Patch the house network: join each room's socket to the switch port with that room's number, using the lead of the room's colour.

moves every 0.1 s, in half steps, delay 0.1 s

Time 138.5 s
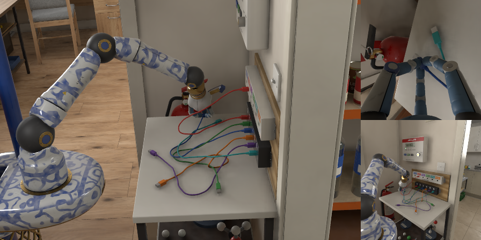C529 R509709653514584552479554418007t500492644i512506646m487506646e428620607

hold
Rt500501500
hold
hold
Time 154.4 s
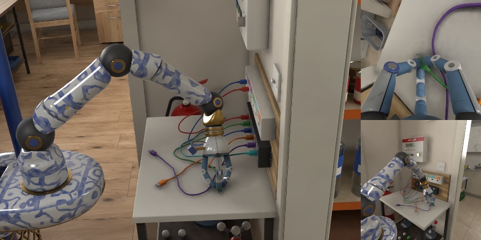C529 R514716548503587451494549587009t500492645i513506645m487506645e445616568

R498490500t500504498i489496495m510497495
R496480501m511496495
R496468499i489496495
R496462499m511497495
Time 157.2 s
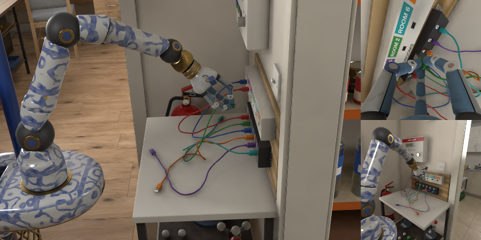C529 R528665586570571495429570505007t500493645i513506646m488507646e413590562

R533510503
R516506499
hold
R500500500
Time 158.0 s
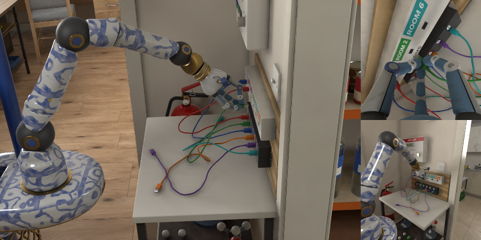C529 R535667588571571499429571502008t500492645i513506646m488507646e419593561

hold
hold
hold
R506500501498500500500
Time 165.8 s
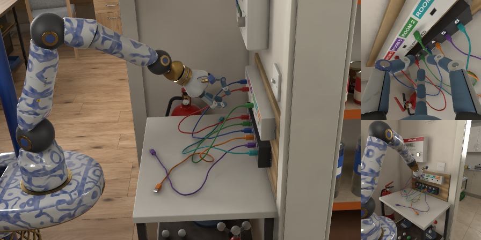C529 R520664589574563525441578478027t500479646i518511647m482511647e405588548

R454532503501458506500
R448536502499448506500e533572327
R447534500499442504500e540604319
R449534500499442504500e542624343
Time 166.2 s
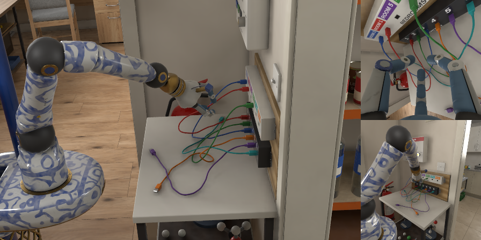C529 R508671591558566548451575456027t500479646i518511647m482511647e411601516

R450536502497442507500e544632373
R450538502497442507500e543630404
R450540504497442505500
R448540506495440505500
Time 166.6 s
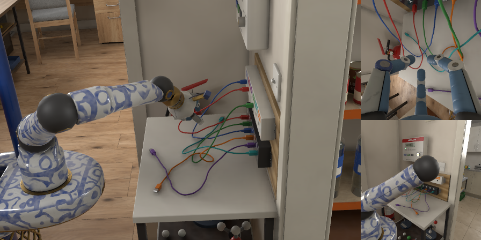C529 R498679592534569564468572439027t500479646i518511647m482511647e417621498

R446542507494440503500
R446544507494442503500
R444544507494444503500
R440546508494446501500
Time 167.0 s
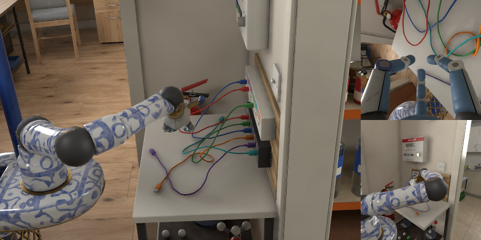C529 R483689594500573569501569427027t500479646i518511647m482511647e427644492

R435552509492446501500
R435554510492448501500
R441552512494458499500
R449550510496472499500
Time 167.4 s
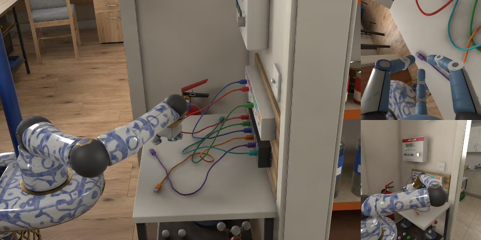C529 R470699595478576561526565429027t500479646i518511647m482511647e432651494

R465544510498486500500
R481534509
R492518503
hold
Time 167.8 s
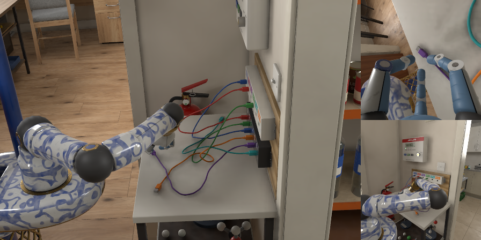C529 R463708597472576558533564431027t500479646i518511647m482511647e434655495

R500500500
hold
R500500502
R499508506
R496520515
R495526519
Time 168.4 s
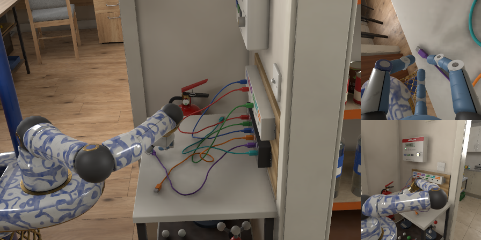C529 R463709598472576558532564431027t500479646i518511647m482511647e435656495

R493526519
R493522517
R492518515
R494514511
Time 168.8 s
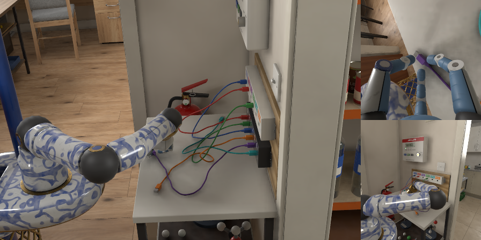C529 R462715602472576558532565431027t500479646i518511647m482511647e437658497

R495510509
R499506504m499500500
R500506502
Rt500502500i499500501m501500501
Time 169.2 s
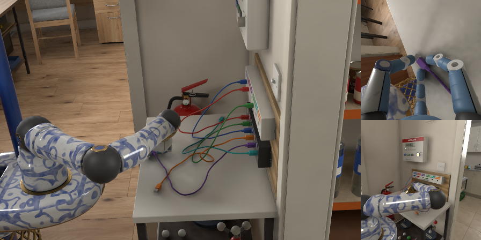C529 R461717604472576558532564431024t500479646i517509646m482509646e438658498

Rt500505500i497499501m503500501
Rm503500501
Rt500505500i496500501m504500501
Rt500505500i496499500m504500500
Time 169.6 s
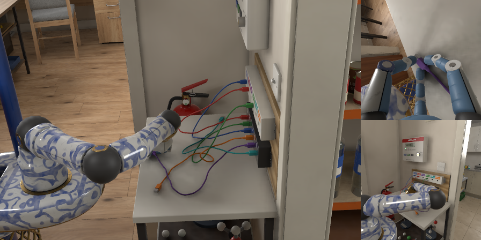C529 R461717604472576558532564431017t500483646i514507646m485507646e438659498

Rt500505500i496499500m504499500
Rt500505500i500502500m500502500
Rt500505500
Rt500501499i497501499m502501499
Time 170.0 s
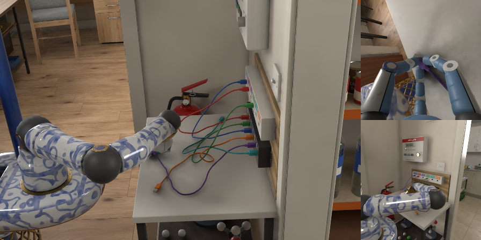C529 R461717604472576558532565431011t500489647i514506646m486506646e438659498

Rt500503498i492498498m507498498
Rt500506496i488495495m511495495
Rt500507496i487494494m513494494
hold
Ri488496494m512496494
R500498498t500505498
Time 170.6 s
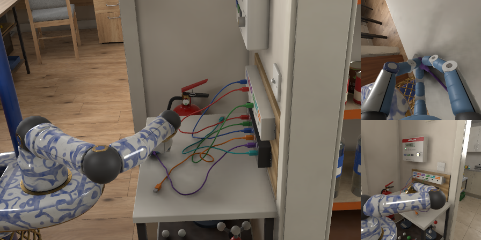C529 R461717604472576558532565431007t500491645i512504646m487505646e438659498

R500490498
R500480500
R500468500t500503499i487497493m513497494
R500462500
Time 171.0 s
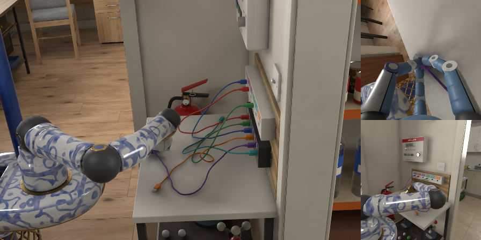C529 R461714604472576558533564431006t500493645i512504646m487505646e438656498

R500474500
hold
Rt500502499m513497494
Ri487497494
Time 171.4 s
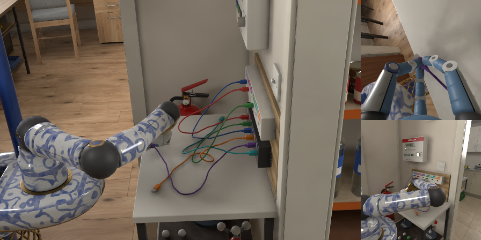C529 R461710604472577558533564431006t500493645i512505646m487505646e438655498

R500496500
R508478501500504500500i486498494m513498494
R520460501500510500500i486498493
R538452498502524500500
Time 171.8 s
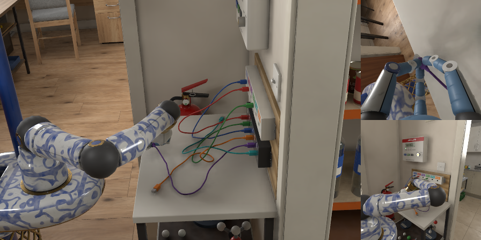C529 R462708604473576559531564430007t500493645i512505646m487506646e437654498

R552448498502540502500
R557452499502548502500t500501499
R555458499504550501500
R550462498504550501500
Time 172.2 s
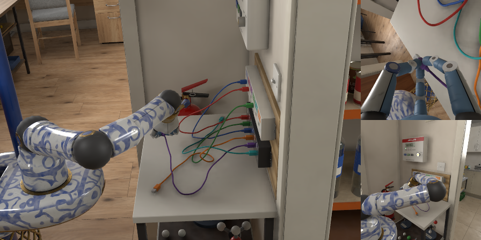C529 R473697604489576564511565425007t500493645i512505646m487506646e434645497

R548464498504552499500t500501500m514498494
R545466501504552499500e466420514
R543468501504552499500
R543468501504552497500
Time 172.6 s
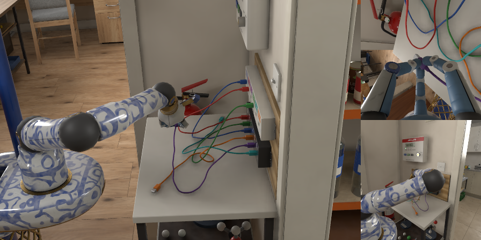C529 R486688604518573566478568430007t500493645i512505646m487506646e425626500

R543470501504552497500m514497493
R543470501504552499500i485498493
R541470502504552497500t500499500
R541470504502552498500
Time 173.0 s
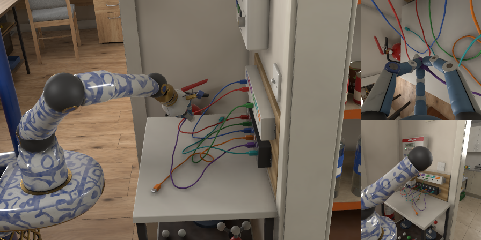C529 R495682604540572557456570443007t500493645i512505646m487506646e419610511

R543470503502554498500
R545470503502552498500
R545466503501550496500
R547462503501550496500
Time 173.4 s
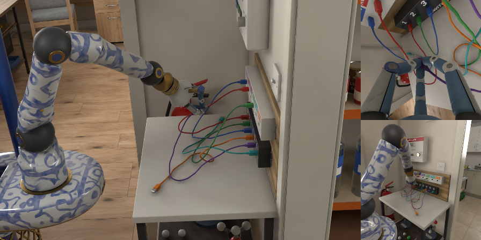C529 R506675604562570536437571469007t500492645i512505646m487506646e408589547

R547460503499548496500m515498493e487492585
R555464499499548496500e515508554
R567470499499550494500e541518542
R571482503497544496500
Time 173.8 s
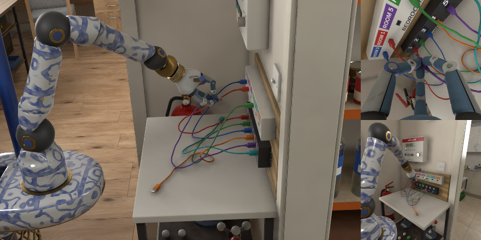C529 R516668603572568516433573490007t500492645i512505646m487506646e408588559

R567498501498532498500
R555508499500518498500
R538512500
R522510498498502498500
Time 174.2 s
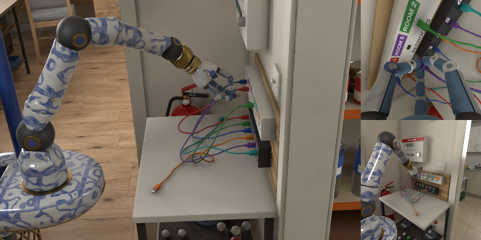C529 R532666603575567498434575507007t500492645i512505646m487506646e422595564

hold
hold
hold
R512500500501498508500
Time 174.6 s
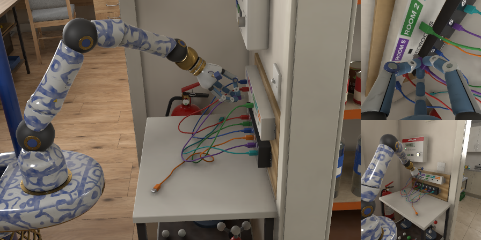C529 R534667603575566497434575507007t500492645i512505646m487506646e423596565

R523500502503496516500
R522500500502496512500
R516500499
R514500500
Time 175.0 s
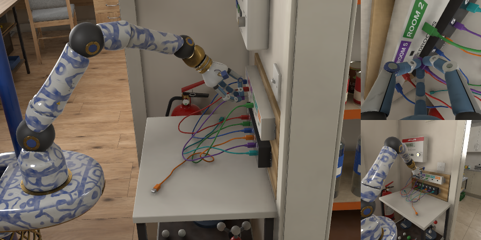C529 R537667603570572499429570506007t500492645i512505646m487506646e427599563

R512500500
R512500500
R512500500
hold
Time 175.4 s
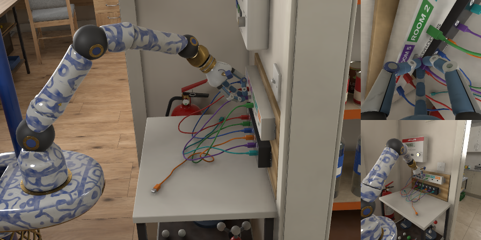C529 R540667603570572500429570506007t500492644i512506646m487506646e430600563

hold
Rm515496492
Rt500501500
Ri484496491m516495491
R506500501t500502500i482495491m517494491
R508500501
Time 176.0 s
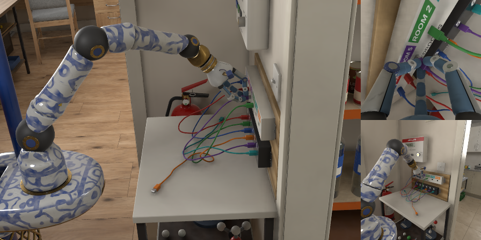C529 R541667603570572499429570506008t500492645i512506646m487507646e430601563

R510502500i482495491
hold
hold
Ri487496493m513496493
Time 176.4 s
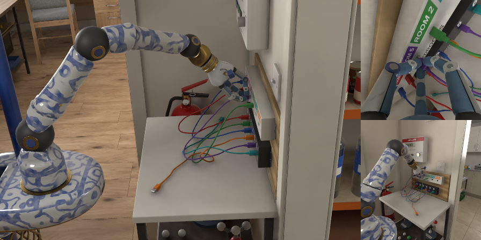C529 R541667603570572499429570506007t500493645i512507646m487507646e431601563

R504504499t500501500i495499498m505499498
Rt500499500i501500500m499500500
R502504500500500498500t500498500i501501500m499500500
R494506499496498490500t500497500i501501500m499501500
R486508498495496481500t500496501i501501500m499501500
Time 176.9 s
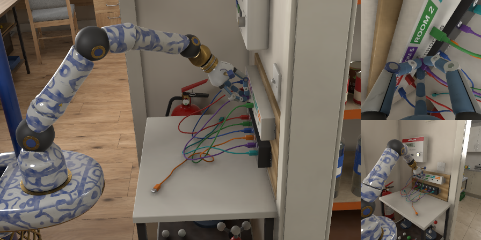C529 R541667603571570499430571505010t500492645i514507646m485507646e429600563

R482508499492494477500t500492501i505503500m496504500
R480506499493494479500t500490501i504503500m495504500
Rt500490500i502502500m496503500
R496500501499500496500t500496500m499500500
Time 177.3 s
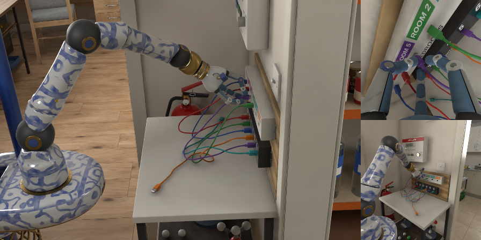C529 R538668603580559499441580499021t500484646i517509646m482510646e424597567

Rm502499500
Rt500502501i498499500
Rt500503501i496497500m504498500
Rt500504500m504498500
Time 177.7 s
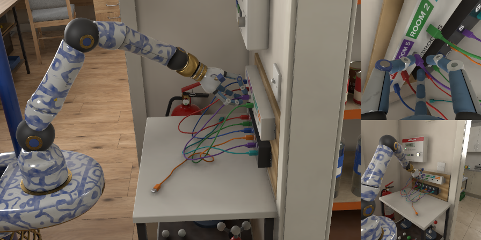C529 R538668603581558499442581499024t500480647i516510646m482510646e423596568

Rt500505500i496497500m504498500
Rt500505500i496498500m504497500
Rt500505500i496498500m504497500
Rt500505500i496498500m504497500
